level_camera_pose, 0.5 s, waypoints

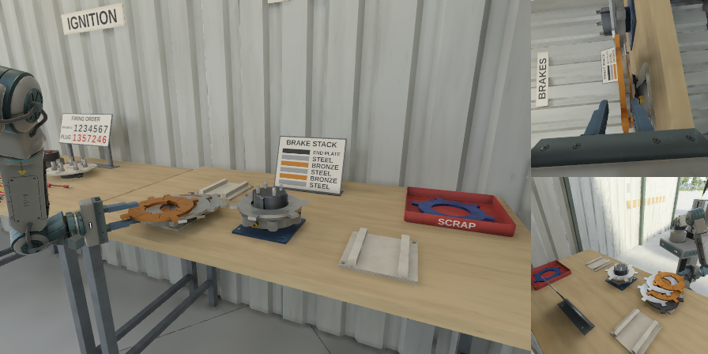R -358 303 763, 80 1 59, -1 100 0, 34. Base. Camera 370, 0 27 96, 100 2 0
R411576441580501559499600500034 B500500500

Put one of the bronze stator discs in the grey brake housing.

R412576442580501560499600500000
